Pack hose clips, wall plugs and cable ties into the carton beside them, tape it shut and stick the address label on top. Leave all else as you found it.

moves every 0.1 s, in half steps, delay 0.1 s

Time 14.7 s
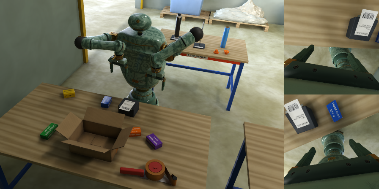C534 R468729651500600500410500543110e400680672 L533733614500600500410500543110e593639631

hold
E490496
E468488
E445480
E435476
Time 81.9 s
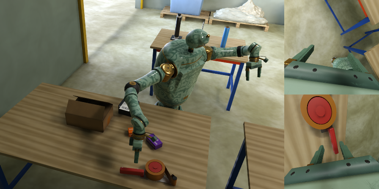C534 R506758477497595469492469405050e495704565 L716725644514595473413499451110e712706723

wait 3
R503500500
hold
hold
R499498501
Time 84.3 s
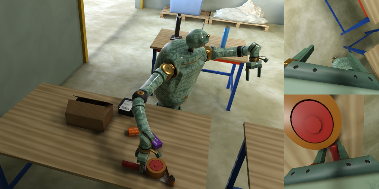C534 R515778478497599488471487405037e508714555 L716725644514595473413499451110e712706723

R507504518514516497500
R506504514511512497500
R504502510507508496500
hold
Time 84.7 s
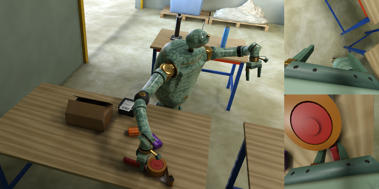C534 R516780482499600498460498409037e511715554 L716725644514595473413499451110e712706723

hold
hold
R491506497501500501500
R484510496501500501464
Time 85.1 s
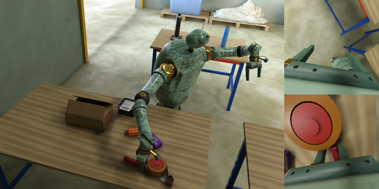C534 R516780482500600500458500409037e511715554 L716725644514595473413499451110e712706723

R489508497
R494502500
hold
hold
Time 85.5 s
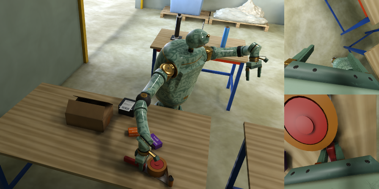C534 R514781481500600500458500409022e513716553 L716725645514595473413499451110e712706723

hold
R506476500497496500500 L484500479499504499500
R516450498490490499500 L465502455496508499500
R530436495479478496500 L447506432493514499500
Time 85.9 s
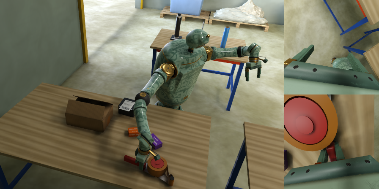C534 R515778481499600498461497408022e511715554 L714725641514595472412499452110e713706722

R544428495467466493500 L435508415490518496500
R559414493459456491500 L426508404489520497500
R571402493453450485500 L425508399489520497500e497522400
R576394493449448481500 L423508398489520497500e488526394
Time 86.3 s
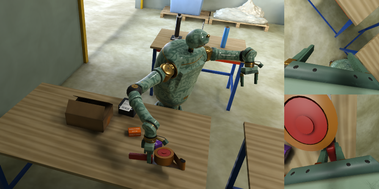C534 R526762480506596472487473405022e499707561 L699727621512593464406498465110e714708705

R579390493446450481500e458476543 L422506399489520497500e481524396
R582388493445452483500 L422506399489520497500e473526399
R585388496443452481500 L423508398487520496500e466528403
R586390497442454483500 L423506398486520497500e456528405
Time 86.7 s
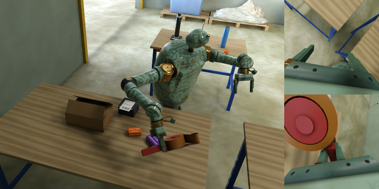C534 R543739479532576443515437424022e490701571 L683729599508589456402498479110e710713682

R589392500439456485500 L423506401489520497500e450530407
R593398504435460490500 L432506409489518497500
R596404507433462494500 L442506422489514497500
R603412511432464501500 L457502444491512497500
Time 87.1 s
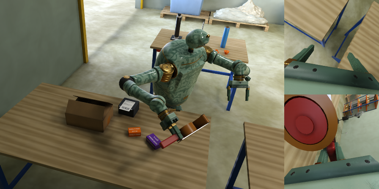C534 R563717479556542429527409468022e487701575 L667731578503586449400499493110e700718662

R606426514432468507500 L471500464494508500500
R609438517432468512500 L487500482
R609450519437470517500
R605460521444474518500 L500498500499500499500
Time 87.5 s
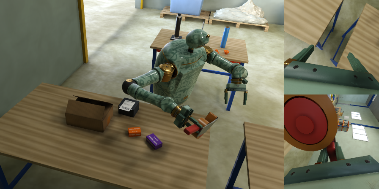C534 R585703482571512431537410523022e491703569 L662731571501584446400500498110e694719655

R599468521451478519500
R585472518461482520500 L500500503
R572476517469486517500
R558476515479488513500
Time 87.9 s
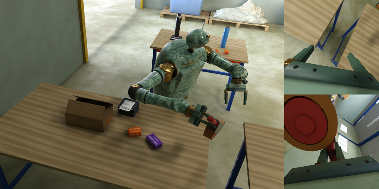C534 R605697486580501440544431557022e501706560 L662731571501584446400500498110e694720655

R540480508487492507500 L499498501
R520486505
hold
hold
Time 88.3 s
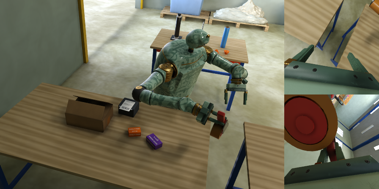C534 R613694488583500444544438565022e507706556 L662731571501584446400500498110e694720655

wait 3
L500498503
hold
L500498503
hold
hold
B499499497
B497498488
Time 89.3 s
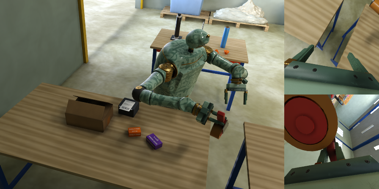C534 R613694488583500444544438565022e507706556 L662731571501584446400500498110e694720655

B494495475
B491493463
B488491452
B485489442
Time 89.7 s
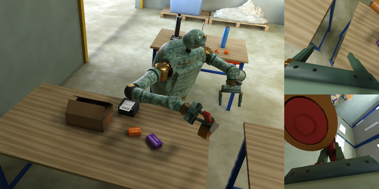C534 R592694485578500437550438561022e495706561 L648731564496584446400500507110e689720647

R496496505 B484487435
B482486429
B481486426
B481486425
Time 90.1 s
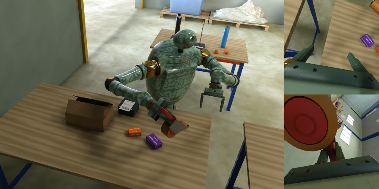C534 R541694487563501422561438549022e464706580 L613731553485584448404500527110e671720627

B482487427
B483487431
B484488438
B487490447
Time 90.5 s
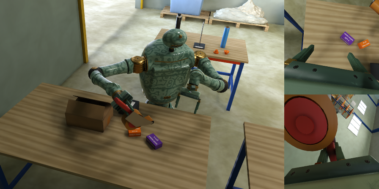C534 R490694501545500411570438535022e434706609 L574731549475584452412500547110e646720609

B489492456
B492494468
B496496481
B499498492
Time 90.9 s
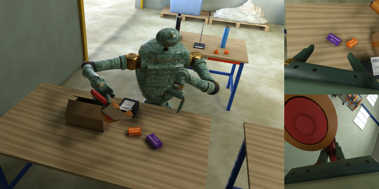C534 R463694514534500406574438526022e419706630 L552731551469584455418500557110e629720601

B500497491
B500493480
B499488465
B499484453
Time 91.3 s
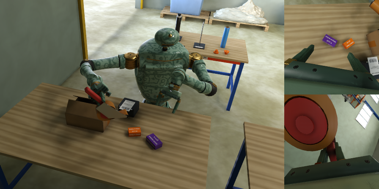C534 R453694517529500404575438523022e414706635 L544731551467584457421500561110e623720597

B499481443
B498479435
B498477430
B498476426
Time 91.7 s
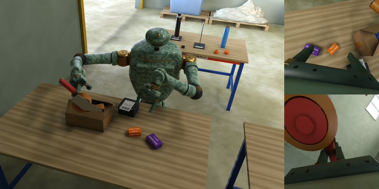C534 R413694537511501401578438509022e398706658 L508731554459584464433500574110e598720586

B498476427
B498477429
B498478434
B498481442
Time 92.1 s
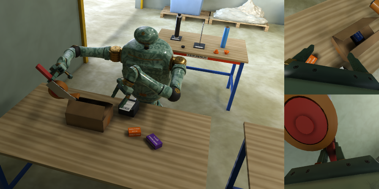C534 R371694571489500401578438491022e383706692 L468731566453584473451500587110e561720577

B499484451
B500488462
B500492475
B500496489
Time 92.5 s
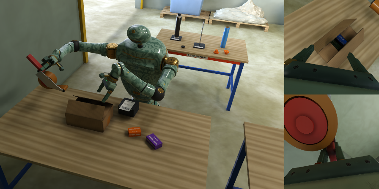C534 R349694596476500403576438481022e377706717 L444731578450584480464500593110e536719576

hold
hold
hold
hold
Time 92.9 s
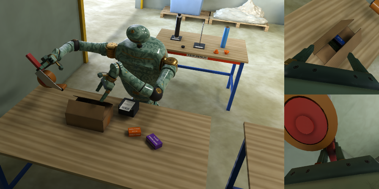C534 R348694597475500403576438480022e377706720 L443731578449584481465500594110e532720576

hold
hold
R501518506500502500500
R502542513498504501500
R504562516498506501500
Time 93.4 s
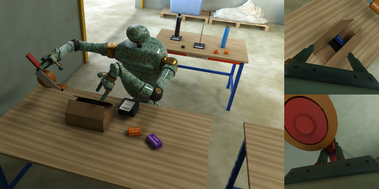C534 R348696598474501403576438479022e377707720 L443731579449584481465500594110e533720576

R504574518499508503500
R505584515
R504596504
R503600492499496498500
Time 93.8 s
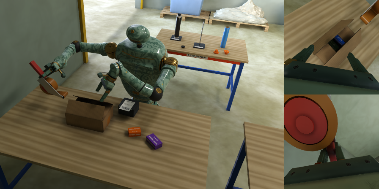C534 R348712601470500405576440476022e378712724 L443731579449584481465500594110e533720576

R502592486498492496500
R500572487499492498500e510564484
R501550493
R503526496499498498500
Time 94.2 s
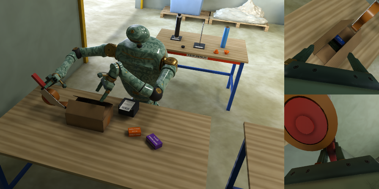C534 R348732598474500403576439480022e379725721 L442731579449584481465500594110e533720576

R502510499
R500498500500500500500
R501494502
hold
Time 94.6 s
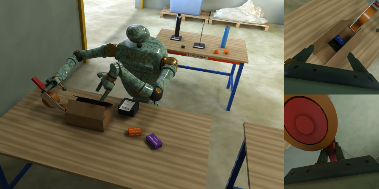C534 R348736597475500403576438480022e380730720 L442731579449584481465500594110e533720576

hold
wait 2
R503494501
hold
hold
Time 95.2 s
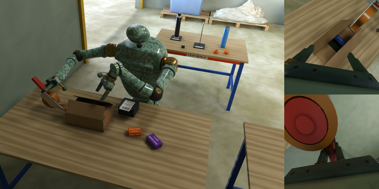C534 R348736597475500403576438480022e380729720 L442731579449584481465500594110e533720576

hold
Le506488495
Le518460487
L502498504e525440483
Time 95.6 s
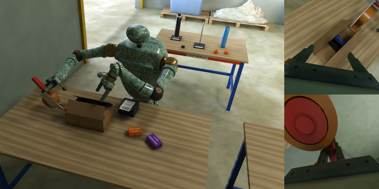C534 R348736597475500403576438480022e380729720 L442731579449584481465500594110e533719576

Le524432486
L503500501e522430491
L503500501e521428496
Le513440500
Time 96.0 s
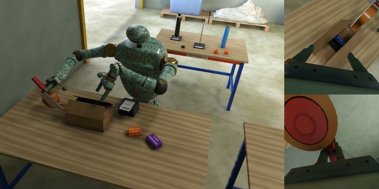C534 R348736597475500403576438480022e380729720 L442731579449584480464500593110e538704573

hold
hold
hold
hold
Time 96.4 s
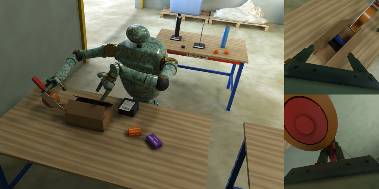C534 R348736597475500403576438480022e380729720 L442731579449584480464500593110e540697573

R506486499 L496544497502502499500
R511480499 L492584493
R511488499 L495580494
R511494499 L499556498
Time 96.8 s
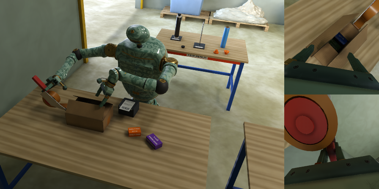C534 R349734597475500403576438480022e379726720 L441743577449584482465500594110e540703573

R511498499 L503544501
R513498498 L503544501500500500484
R514498497 L501544502
R516498496 L501540502500500500471
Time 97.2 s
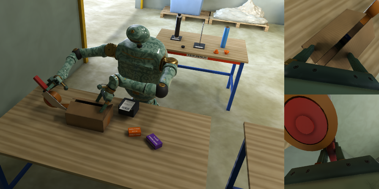C534 R352734596475500403576438480022e379725720 L441753577449584481466500594095e540710573

R518496496 L503532501
R518496496 L503524501502500499495
R516498496 L503516501
R516496496
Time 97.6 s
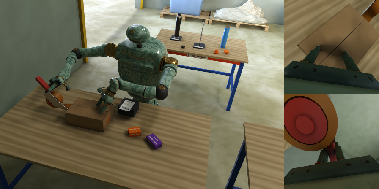C534 R355734595475500403576439480022e379725719 L441758577449584481466500594075e540714573

hold
hold
hold
R508484498499498498500
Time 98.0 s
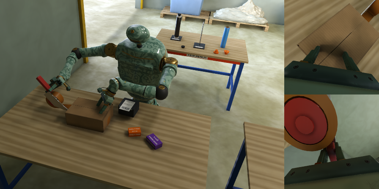C534 R356734595474500403578441479022e379724719 L441758577449584481466500594075e540714573

R510470497501498502500
R513460496501498506500
R517456494503498510500
R522452491504500512500
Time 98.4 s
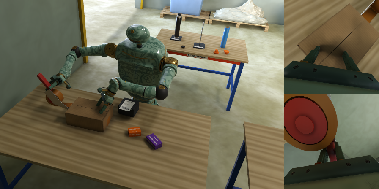C534 R358728595475500403581445479022e378721719 L441758577449584481466500594075e540714573

R525450492504500516500
R533444490504498521500
R539438489505498524500
R546440488507498528500
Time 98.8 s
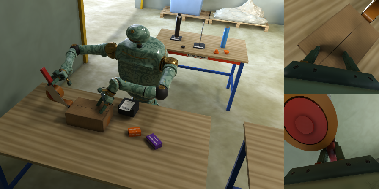C534 R364717593475500403588459477022e377716718 L441758577449584481466500594075e540714573

R549446487509498531500
R559458484508500534500
R567468482507500532500
R571478480506498530500
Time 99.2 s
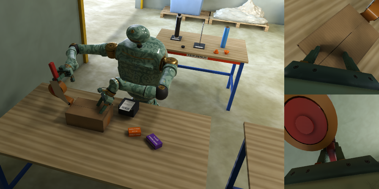C534 R375708590474500403595483475022e376712714 L441758577449584481466500594075e540714573

R569482481506498530500
R565492483508500530500
R559498484507500528500
R552504487505498524500
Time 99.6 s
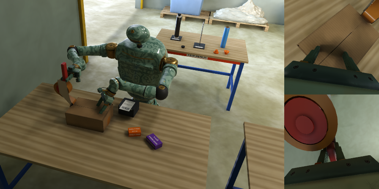C534 R390705586474500403596507474022e375713706 L441758577449584481466500594075e540714573

R542508490504498521500
R528508493503498514500
R513506496502500508500
R506502499502500504500
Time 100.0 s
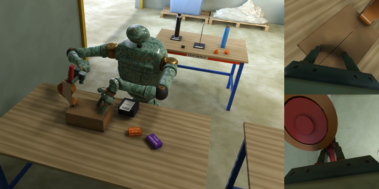C534 R397707584475500403595520475022e375715699 L441758577449584481466500594075e540714573

hold
hold
R508502498501500502500 L508488498
R517504498503500505500 L518468496
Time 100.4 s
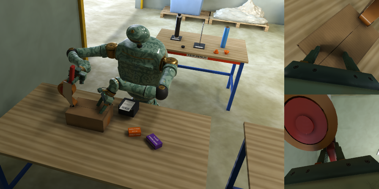C534 R398708584475500403595521475022e375716699 L442758577449584481466500594075e540714573

R525504496502500508500 L524450495
R529504495504500507500 L527446496
R530504492504500507500e504498471 L530436494
R534504492504498512500 L538426490
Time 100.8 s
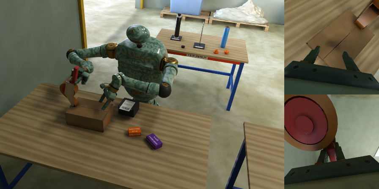C534 R403708583474500403593527475022e375716695 L447747576449584481465500594075e545709571

R540506491505498515500 L546418488
R544508489505500515500 L550412488499500498500
R546510488506500517500 L552408487
R548512489505500520500 L550410488
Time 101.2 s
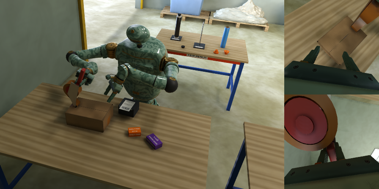C534 R411709581475499403589539476022e377717688 L457729574449584481465500594075e553698570

R552514487505498520500 L544418489
R557518485506498521500 L536426491
R562522485508500525500 L530434492
R566526485509500527500 L524442495
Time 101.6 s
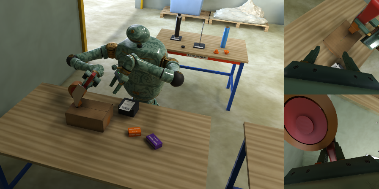C534 R423712578475499403580557478022e380719677 L466711571449584481465500594075e561688572

R570532483510498529500 L520446495501502497500
R570536483510498529500e538514437 L516452496501504497500
R568538484509500527500e540512437 L511464499501504497500
R566538485508500525500e543520443 L504476500500502496500
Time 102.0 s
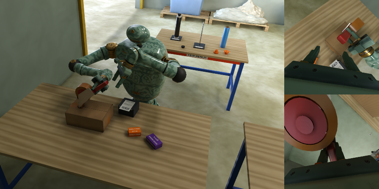C534 R437718574475499403562576483022e387722663 L470700570450585483467500594075e564681574

R562538485507498523500e545524451 L488490504500502496500
R558538487506498521500e543522456 L468502507501504497500
R555534488506500517500e543520461 L442510513502504495500
R550528488504500512500 L420514520502504495500
